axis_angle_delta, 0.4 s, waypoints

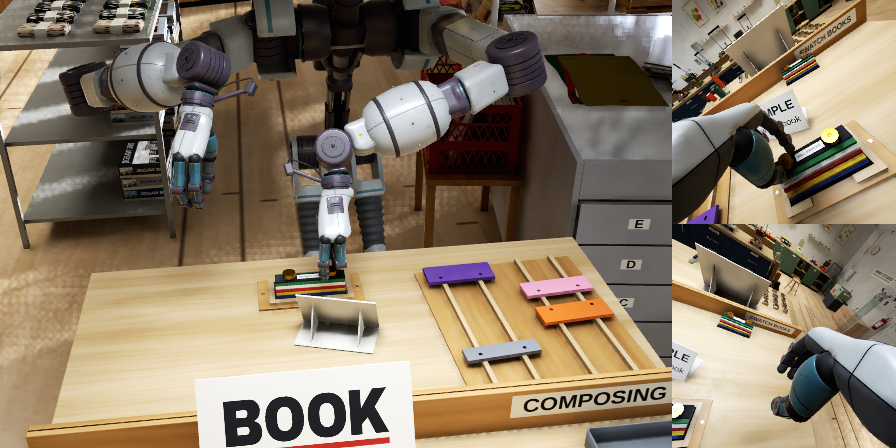R 691 -404 275, 1 0 -100, 90 -44 1, 42, tips 21 27 154, 34 89 155, 9 89 155. L 703 -145 73, 0 0 -100, -100 5 0, 5, tips 6 -40 153, 39 -77 155, 9 -55 87. Base. Camera 2137 -360 1022, -85 13 -50, 17 99 -2

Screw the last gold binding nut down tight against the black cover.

right position: 0.0 0.0 0.0; gripper: 4.2; thumb: 0.0 0.0 0.0; index: 0.0 0.0 0.0; middle: 0.0 0.0 0.0
left position: 0.0 0.0 0.0; gripper: 0.5; thumb: 1.6 -0.3 -0.2; index: -1.4 0.3 -0.2; middle: 0.0 0.0 0.0
base: 0.0 0.0 0.0
